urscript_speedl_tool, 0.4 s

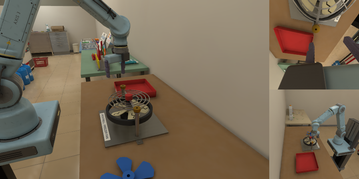R -64 223 706, 0 100 0, -76 0 -65, 72. Base. Camera 429, -1 41 91, 100 2 0

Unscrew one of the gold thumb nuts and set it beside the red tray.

speedl(in_tool([0.033, -0.017, 0.087, 0.00, 0.00, 0.00]), a=5)
rq_move(131)
set_base([0.000, 0.000, 0.000])
